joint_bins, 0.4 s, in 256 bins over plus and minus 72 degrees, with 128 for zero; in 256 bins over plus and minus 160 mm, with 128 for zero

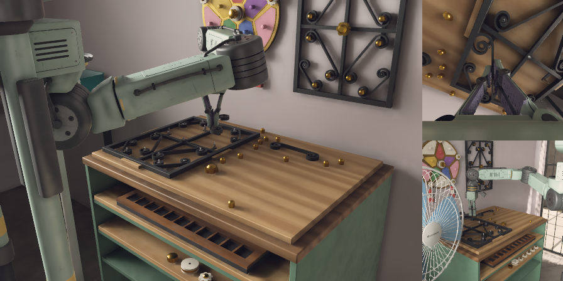R joints 40 102 -89 97 102 -90 26, 745 83 91, 0 0 -100, -51 86 -1, 4. Torso joints 617. Base. Camera -136 -697 477, 70 62 -36, 66 -75 -2

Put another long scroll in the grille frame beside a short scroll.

126 124 126 129 125 130 125 0 128 128 128 128
